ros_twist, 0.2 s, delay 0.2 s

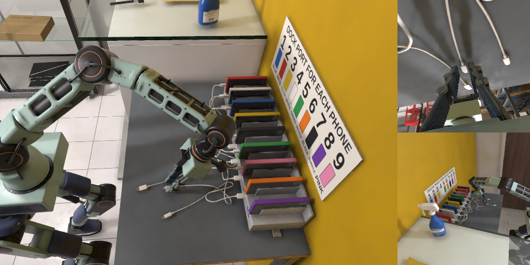R 486 -80 28, -47 -2 -88, 5 -100 0, 22. Base. Camera 502 -477 802, 9 61 -79, 99 -10 4

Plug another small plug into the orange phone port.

twist: {linear: {x: -0.001, y: 0.001, z: -0.002}, angular: {x: 0.00, y: 0.00, z: 0.00}}
gripper: {position: 0.000}
cmd_vel: {linear: {x: 0.000, y: 0.000}, angular: {z: 0.00}}
